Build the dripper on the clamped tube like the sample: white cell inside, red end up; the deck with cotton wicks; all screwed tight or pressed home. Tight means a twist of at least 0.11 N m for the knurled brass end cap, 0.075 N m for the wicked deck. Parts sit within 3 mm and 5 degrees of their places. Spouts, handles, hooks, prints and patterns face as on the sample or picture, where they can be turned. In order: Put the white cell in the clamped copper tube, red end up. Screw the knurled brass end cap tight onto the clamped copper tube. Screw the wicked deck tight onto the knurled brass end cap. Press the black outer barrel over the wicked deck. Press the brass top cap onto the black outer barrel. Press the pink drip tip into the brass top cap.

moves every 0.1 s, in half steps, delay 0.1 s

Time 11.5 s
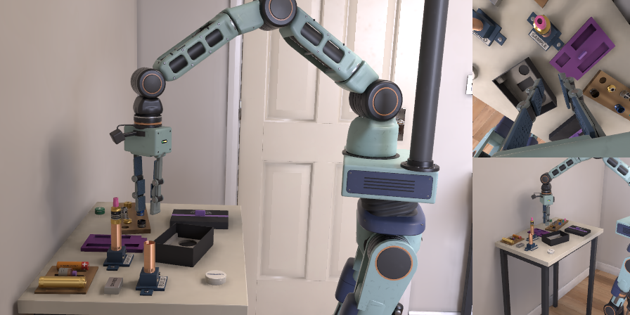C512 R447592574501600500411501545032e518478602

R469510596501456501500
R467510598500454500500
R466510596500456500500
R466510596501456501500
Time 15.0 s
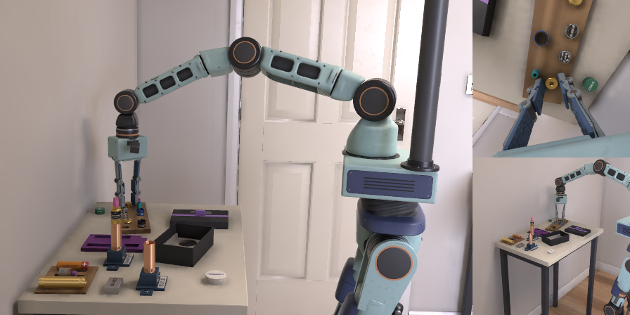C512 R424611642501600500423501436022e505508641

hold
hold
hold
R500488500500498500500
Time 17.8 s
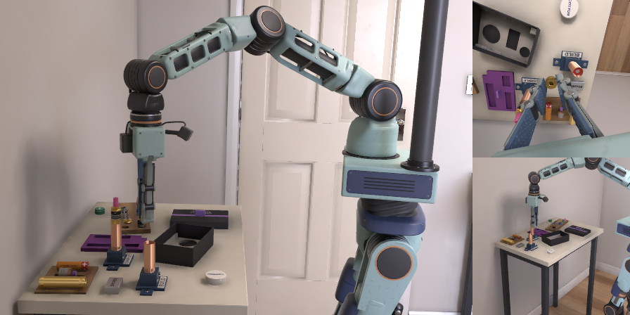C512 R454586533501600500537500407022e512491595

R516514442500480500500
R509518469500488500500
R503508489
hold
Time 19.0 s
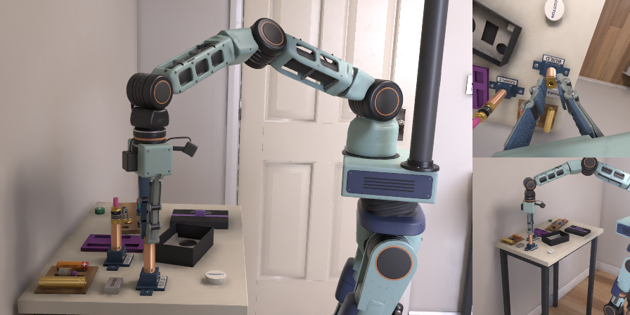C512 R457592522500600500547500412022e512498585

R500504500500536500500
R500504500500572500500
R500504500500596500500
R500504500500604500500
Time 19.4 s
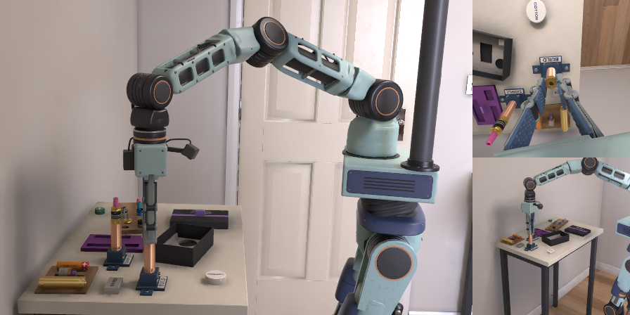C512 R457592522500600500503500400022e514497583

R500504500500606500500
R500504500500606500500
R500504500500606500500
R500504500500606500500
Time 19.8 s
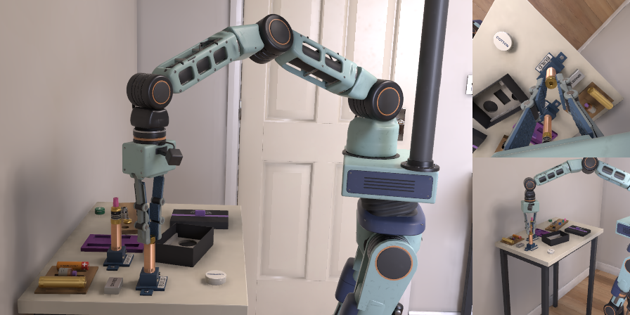C512 R457592522500600501430501428022e516495580

R500504500500606500500
R500504500500606500500
R500504500500604500500
R500504500500606500500
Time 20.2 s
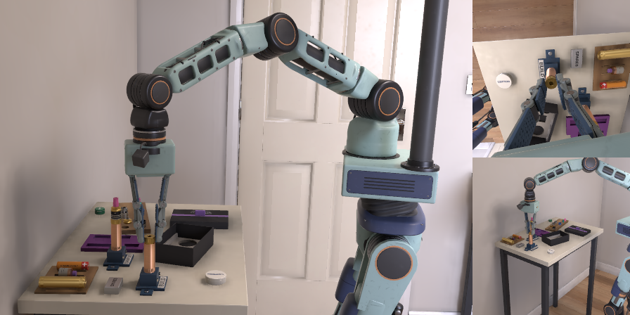C512 R457592522500600501400500499022e519494577

R500504500500604500500
R501504499500604500500
R501504499500606500500
R500504500500606500500
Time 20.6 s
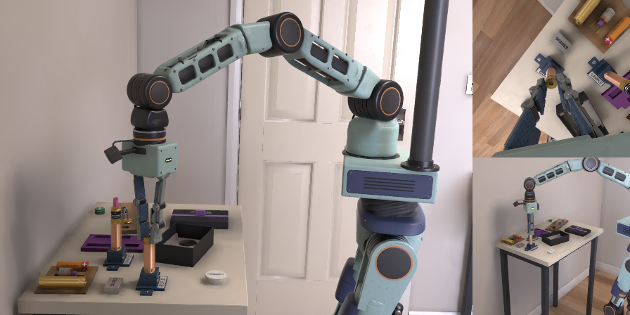C512 R457592522500600501429500571022e521493574

R500504500500604500500
R500504500500606500500
R501504499500604500500
R501504499500606500500
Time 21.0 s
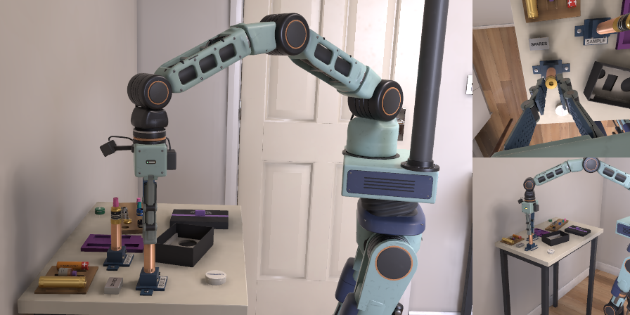C512 R457592522500600501500499600022e524493570

R501504499500606500500
R500504500500606500500
R500504500500604500500
R501504499500606500500
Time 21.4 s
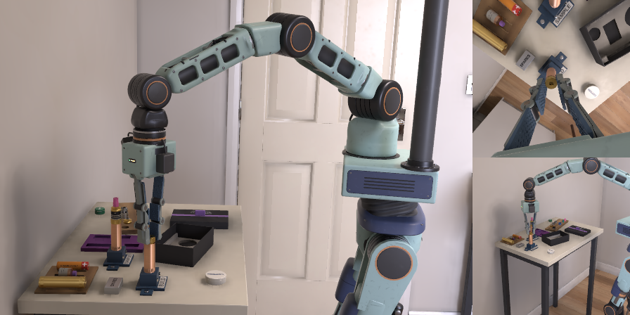C512 R457592522500600501571499570022e526493567

R501504499500606500500
R501504499500606500500
R500504500500606500500
R500504500500604500500
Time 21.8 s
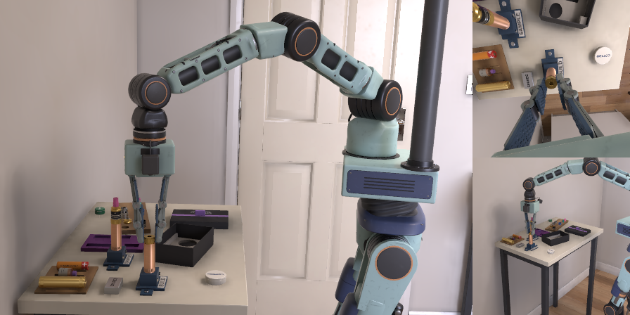C512 R457592522500600500600500499022e529494563

R501504499500606500500
R501504499500606500500
R501502499500582500500
R500502500500542500500
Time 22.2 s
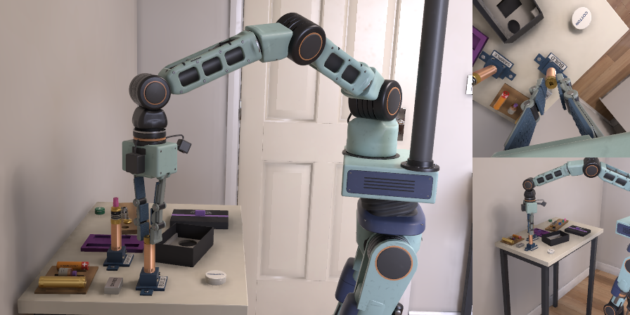C512 R457592522500600500574500433022e531495560

hold
hold
R500504500500500500510
hold
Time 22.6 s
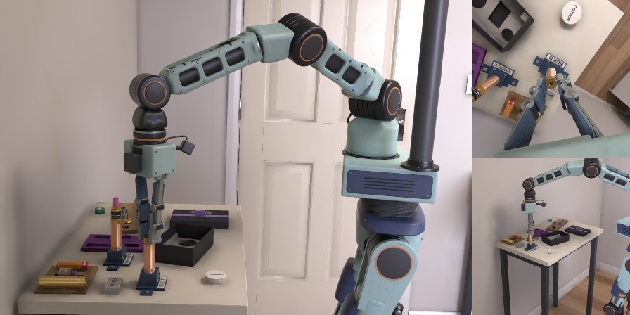C512 R457592522500600501571500430022e531495560

hold
R500498500
R500498500500492500500
R500498500500450500500
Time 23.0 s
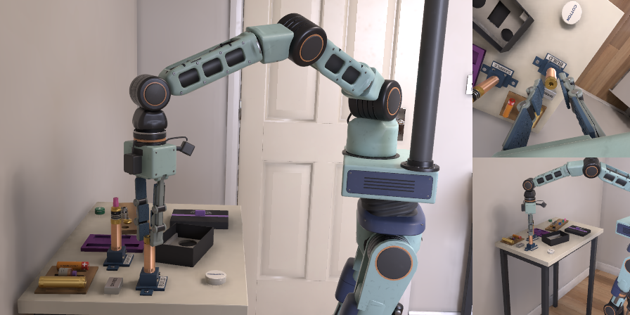C512 R457592522500600501573500431032e531495560

R500500500500406500500
R500500500500388500500
R500500500500384500500
R500498500500382500500
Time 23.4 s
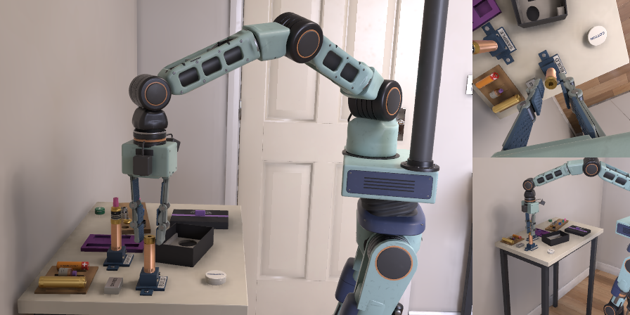C512 R457592522500600501600500503032e529494563

R500500500500382500500
R500500500500382500500
R499500499500382500500
R499498501500382500500
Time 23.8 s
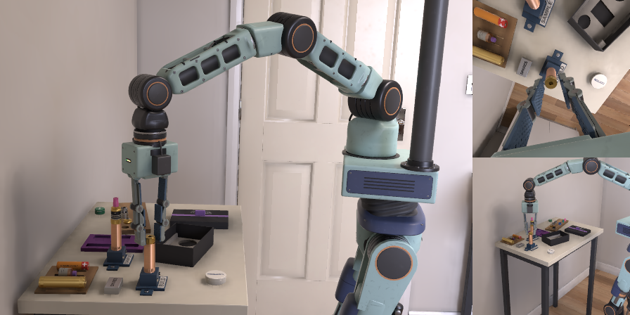C512 R457592522500600501560500580032e526493567

R500498500500382500500
R500500500500384500500
R500500500500382500500
R500500500500384500500
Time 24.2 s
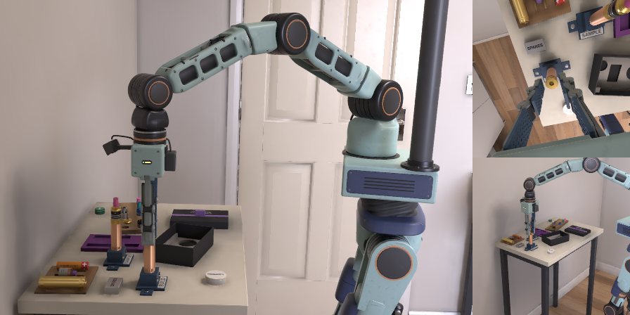C512 R457592522500600500487500599032e524492571

R500500500500382500500
R500500500501384499500
R500500500500382500500
R500500500500384500500
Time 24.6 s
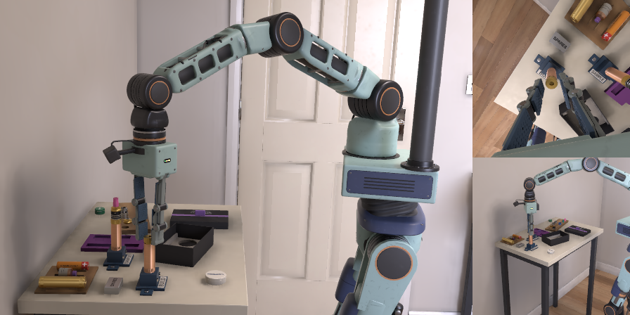C512 R457592521500600500409500542032e520493576

R500500500500382500500
R500500500500384500500
R499500501500390500500
R500500500500430500500
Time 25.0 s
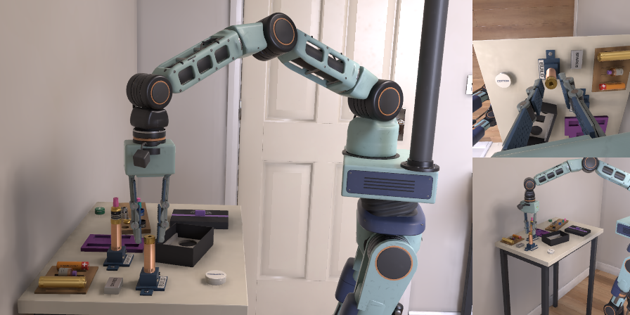C512 R457592522500600500406500466032e517494578

R500500500500476500468
hold
hold
hold
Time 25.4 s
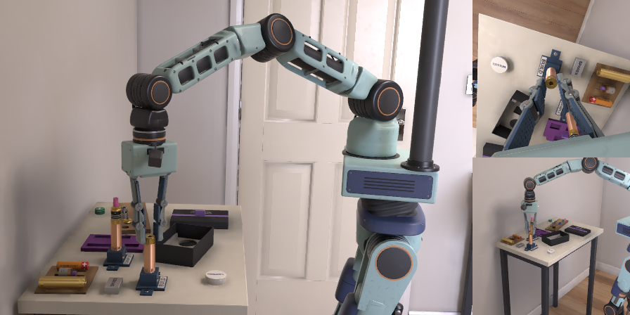C512 R457592522500600501415501448022e516495580

hold
hold
R499500499500510500500
R499500499500550500500
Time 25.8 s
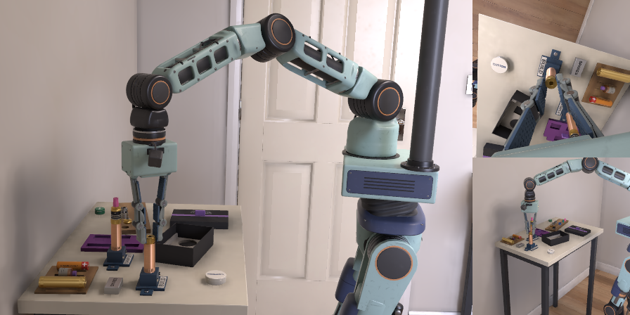C512 R457592522500600501414501449022e516495580

R500500500500594500500
R500500500500614500500
R500500500500618500500
R499500499500616500500
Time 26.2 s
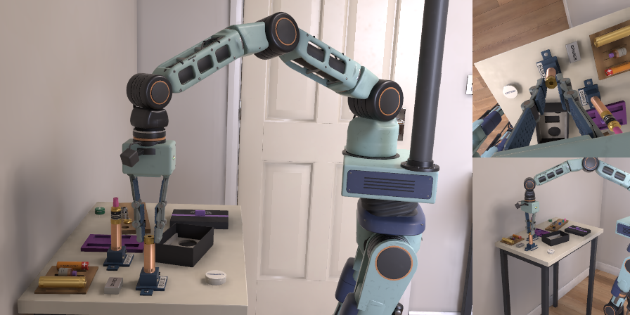C512 R457592522500600500404500527022e519493576

R499500499500618500500
R499500499500618500500
R499500499500616500500
R499500499500618500500
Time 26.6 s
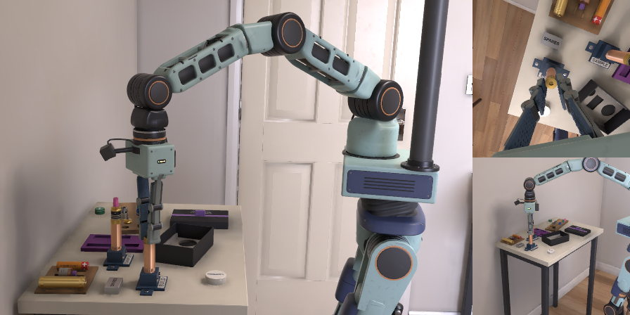C512 R457592522500600501460500592022e522493572

R499500499500620500500
R500500500500618500500
R500502500500616500500
R499502499500616500500
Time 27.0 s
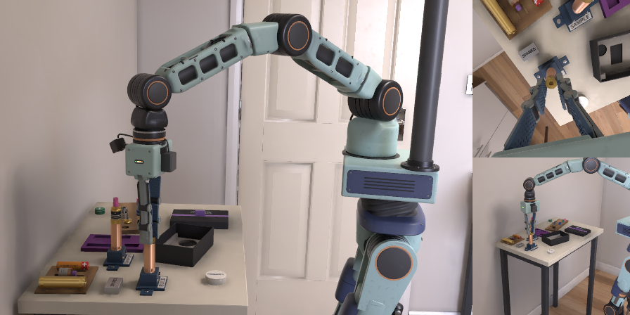C512 R457592522500600500547499588022e525493568

R499502499500616500500
R500502500500616500500
R500502500500618500500
R500502500500618500500
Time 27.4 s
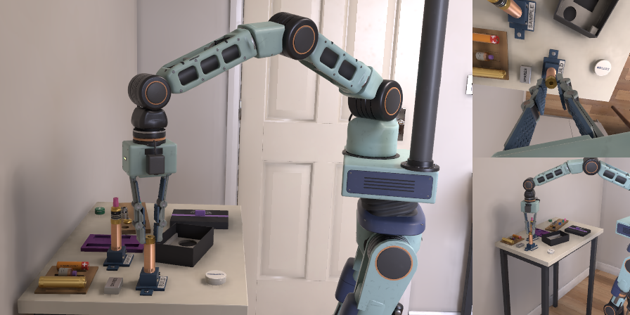C512 R457592522500600500596500529022e527493565

R500502500500616500500
R500502500500616500500
R499502499500608500500
R499502499500566500500
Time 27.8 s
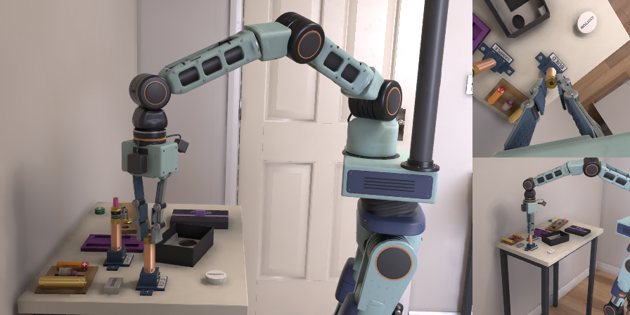C512 R457592522500600500584500445022e530494562

R499502499500526500500
hold
hold
R499502499500498500510
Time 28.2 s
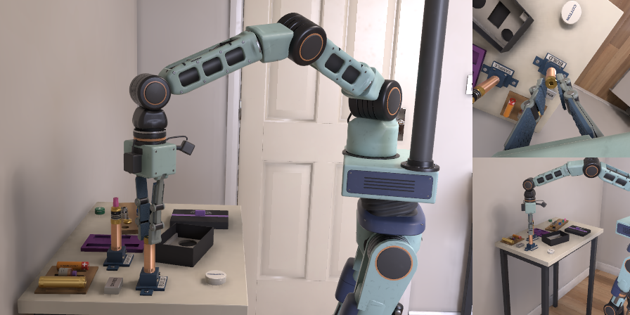C512 R457592522500600500570500429022e531495560

hold
hold
hold
R501498501500492500500
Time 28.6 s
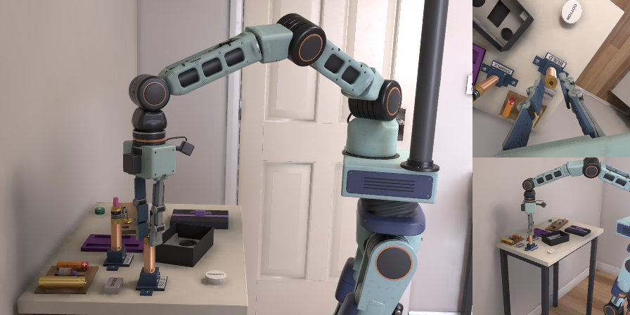C512 R456592522500600500571500430032e531495560

R501500501500450500500
R500500500500406500500
R499500501500388500500
R500498500500382500500
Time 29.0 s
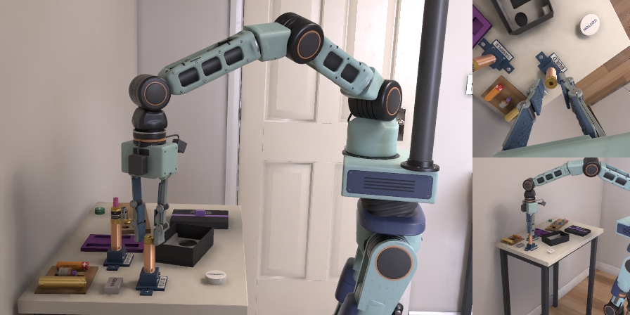C512 R457592522500600500598500481032e529494563

R500500500500384500500
R500500500500382500500
R500500500500382500500
R500500500500384500500
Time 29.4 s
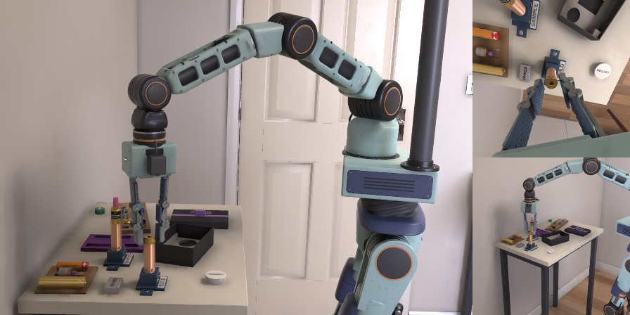C512 R457592522500600500576500565032e526493567

R500500500500384500500
R500498500500384500500
R500498500500384500500
R500500500500384500500
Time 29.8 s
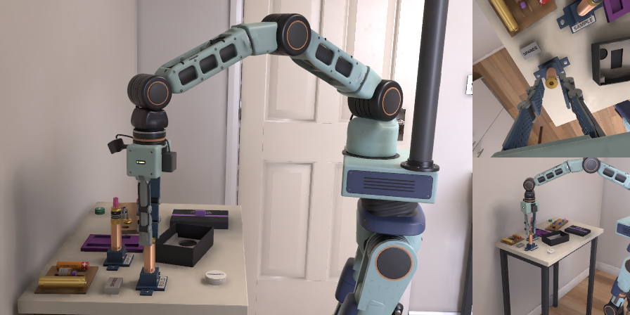C512 R457592522500600501498499600032e523493571

R500500500500380500500
R500500500500382500500
R500500500500382500500
R500502500500382500500
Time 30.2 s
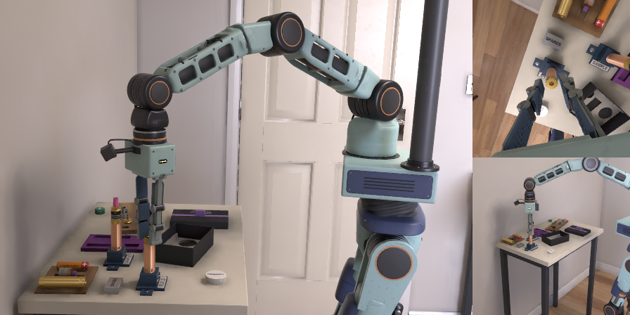C512 R457592522500600500428500570032e521493574

R500500500500382500500
R500500500500384500500
R500500500500382500500
R500502500500390500500
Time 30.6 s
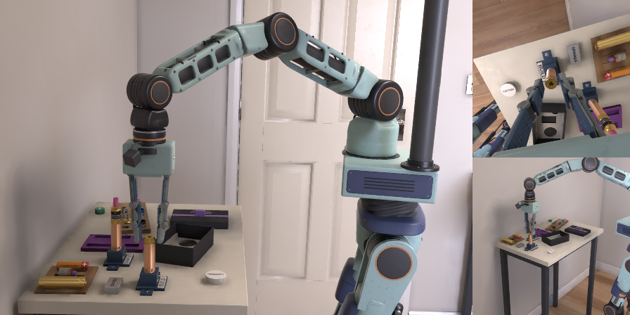C512 R457592522500600500401500488032e518494578

R500500500500430500500
R500500500500474500468
hold
R500500500
